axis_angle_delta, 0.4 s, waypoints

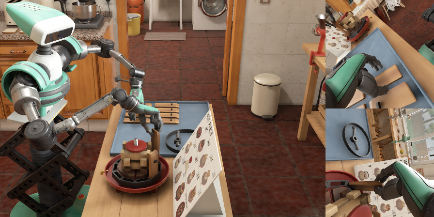R 614 -247 192, 37 -31 -88, 69 72 3, 7, tips 15 35 124, 24 56 126, 7 57 125, -10 43 56, -22 42 51. L 422 145 44, 1 -2 -100, -13 99 -2, 51, tips 15 -14 125, 24 -80 125, 6 -79 125, -10 -41 66, -22 -40 59. Base. Camera 900 -1619 1030, -16 87 -46, 98 18 0

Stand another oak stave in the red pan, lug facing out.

right position: -0.5 -0.2 0.1; rotation: 0.24 -0.88 -0.42 2.3; gripper: 0.0; thumb: 0.2 1.5 -0.5; index: -0.2 -1.1 -0.4; middle: -0.1 -0.7 -0.3; ring: -0.1 0.0 0.0; little: 0.0 0.0 0.0
left position: -0.1 -0.3 -0.3; rotation: 0.91 0.42 0.00 0.7; gripper: 5.1; thumb: 0.0 0.0 0.0; middle: 0.0 0.0 0.0; little: 0.0 0.0 0.0
base: 0.0 0.0 0.0
